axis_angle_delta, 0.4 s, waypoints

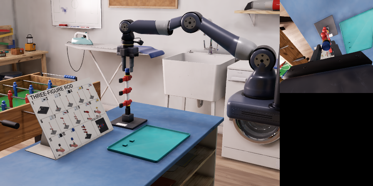R 720 118 1043, 1 0 -100, -100 8 -1, 37. Base. Camera -308 1640 1407, 51 -82 -26, -85 -53 0

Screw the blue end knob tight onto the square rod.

position: 0.0 0.1 -0.1; rotation: -0.01 0.00 1.00 48.3
base: 0.0 0.0 0.0
